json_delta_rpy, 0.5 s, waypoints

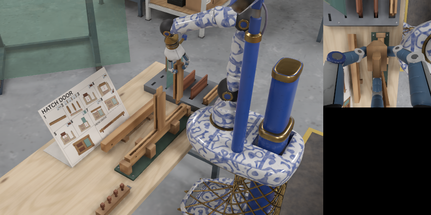R 356 -20 277, -2 -32 -95, -85 51 -16, 31, tips 0 -25 146, 21 12 146, -18 11 145. Base. Camera -423 1317 1286, 42 -65 -63, -84 -54 0

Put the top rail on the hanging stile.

{"arm": {"position": {"x": -18.0, "y": 6.2, "z": -16.9}, "rotation": {"roll": -0.5, "pitch": -0.2, "yaw": -0.8}, "grip": 0.11, "thumb": {"thumb_x": 1.0, "thumb_y": 12.1, "thumb_z": -5.0}, "index": {"index_x": -12.0, "index_y": -14.0, "index_z": -8.0}, "middle": {"middle_x": 5.0, "middle_y": -4.0, "middle_z": -2.0}}}
